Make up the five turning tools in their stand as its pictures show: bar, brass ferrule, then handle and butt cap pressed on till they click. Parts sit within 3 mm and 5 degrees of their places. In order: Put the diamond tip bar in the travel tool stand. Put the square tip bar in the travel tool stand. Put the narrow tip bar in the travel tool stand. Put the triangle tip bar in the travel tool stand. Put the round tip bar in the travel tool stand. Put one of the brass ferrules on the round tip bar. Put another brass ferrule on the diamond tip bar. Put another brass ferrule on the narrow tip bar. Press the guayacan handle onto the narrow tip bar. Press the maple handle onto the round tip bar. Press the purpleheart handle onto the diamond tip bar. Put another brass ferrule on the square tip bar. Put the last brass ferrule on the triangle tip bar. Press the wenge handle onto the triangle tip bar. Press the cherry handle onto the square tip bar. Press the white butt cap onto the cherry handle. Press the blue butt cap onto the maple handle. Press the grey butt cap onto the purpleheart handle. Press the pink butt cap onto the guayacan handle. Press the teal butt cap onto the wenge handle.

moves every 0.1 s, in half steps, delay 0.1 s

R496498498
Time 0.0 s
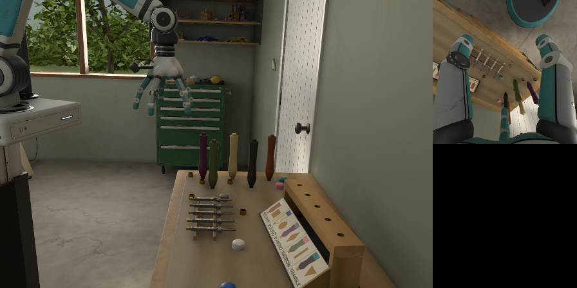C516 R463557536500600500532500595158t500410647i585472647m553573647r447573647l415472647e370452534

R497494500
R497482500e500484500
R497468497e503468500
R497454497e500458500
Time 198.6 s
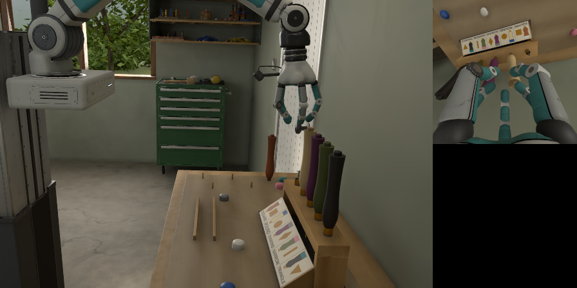C516 R556555500511599496591491540040t500472646i527492646m516523647r483523647l474492646e456451514

R497490530500498500500t500493500i507498500m504506500r496505500l493498500
R498490559500494500500t500492500i508497500m505507500r495507500l492497500
R498494586501492499500t500494500
R500508606501492499500r498503500
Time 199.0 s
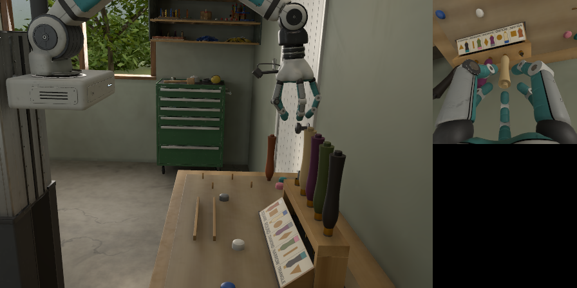C516 R556554512512599497590491543055t500464647i534489646m521529647r479529647l466489647e455450519

R500524615500492500500
R498536619500490500500
R501540619501490499500
R500542617501490499500
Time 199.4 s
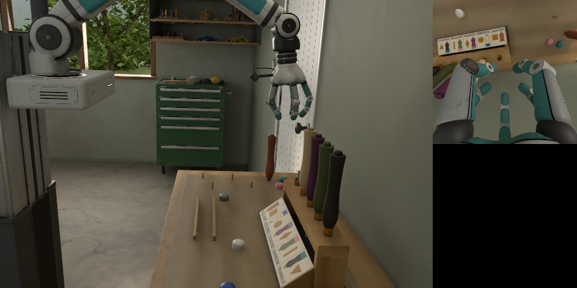C516 R557561537512599497587491549058t500463647i535489646m522530647r478530647l465489647e458453529

R498540616501490499500
R497540617501490499500
R500540617501490499500
R500540617501490499500
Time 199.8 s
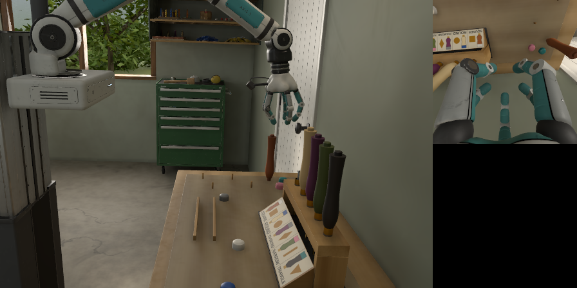C516 R557570563513599498583490555058t500463647i535489646m522530647r478530647l465489647e461461541

R500540617501490499500
R498540616501490499500
R498542616501490499500
R500540615501490499500
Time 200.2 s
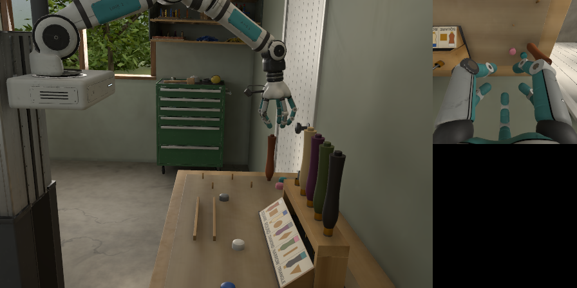C516 R557579589513599500579490561058t500463647i535489646m522530647r478530647l465489647e464473554

R500538609501492499500
R498532589503492497500
R496524564503494497500
R497518532
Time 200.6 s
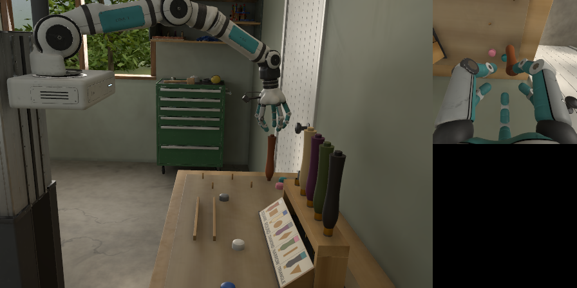C516 R557587609514599501575489565058t500463647i535489646m522530647r478530647l465489647e465487563

R498518513
R499510501
hold
R497496497
